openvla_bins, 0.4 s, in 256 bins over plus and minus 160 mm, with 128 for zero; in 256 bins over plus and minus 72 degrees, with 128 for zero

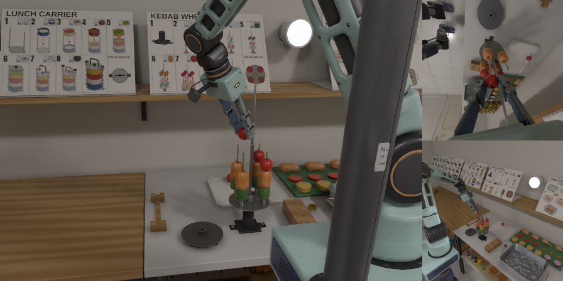R 87 -32 929, 37 72 58, -64 -26 72, 33. Base. Camera 603, 1 -95 -32

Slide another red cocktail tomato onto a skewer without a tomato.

128 138 131 128 128 128 57 128 128 128
